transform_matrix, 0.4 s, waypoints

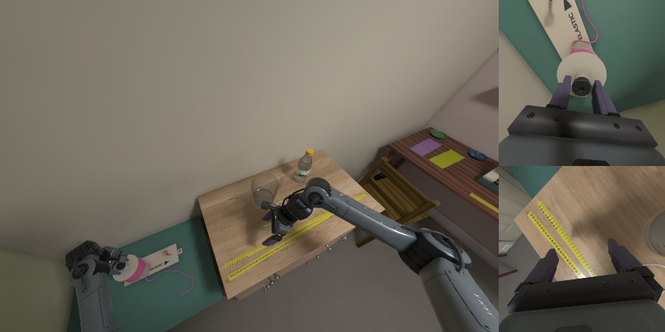R 459 -120 290, 0 46 -89, 97 -22 -11, 94. L 462 521 141, 0 0 -100, -94 34 0, 41. Base. Camera 236 -13 978, 64 -11 -76, -16 -99 0
right matrix: 0.246 0.969 0.002 0.459 0.858 -0.219 0.464 -0.120 0.450 -0.112 -0.886 0.290; gripper: 0.094
left matrix: -0.337 -0.942 0.000 0.462 -0.942 0.337 -0.002 0.521 0.002 0.000 -1.000 0.141; gripper: 0.041
base: 0.000 0.000 0.000

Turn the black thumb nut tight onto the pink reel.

left matrix: 0.516 -0.857 0.001 0.462 -0.857 -0.516 -0.001 0.522 0.002 0.000 -1.000 0.142
